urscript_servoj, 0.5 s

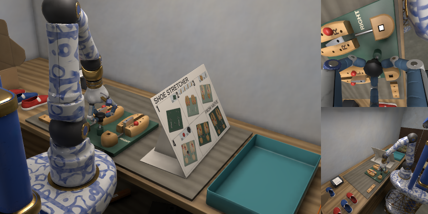R joints -21 0 9 138 -4 33 -101, 337 145 109, 14 3 -99, -68 73 -7, 37, tips 0 -30 132, 22 12 132, -22 12 132. Torso joints 522. Base. Camera -516 -695 754, 75 49 -45, 56 -83 3
servoj([-0.3590, 0.0085, 0.1526, 2.4167, -0.0702, 0.5831, -1.7604])
rq_move(188)
set_thumb([0.000, -0.030, 0.132])
set_index([0.022, 0.012, 0.132])
set_middle([-0.022, 0.012, 0.132])
set_torso([0.522])
set_base([0.000, 0.000, 0.0000])

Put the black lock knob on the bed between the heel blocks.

servoj([-0.3629, 0.0294, 0.1569, 2.4291, -0.0725, 0.5556, -1.7550])
rq_move(214)
set_thumb([0.000, -0.027, 0.131])
set_index([0.017, 0.009, 0.129])
set_middle([-0.015, 0.009, 0.129])
set_base([0.000, 0.000, 0.0001])
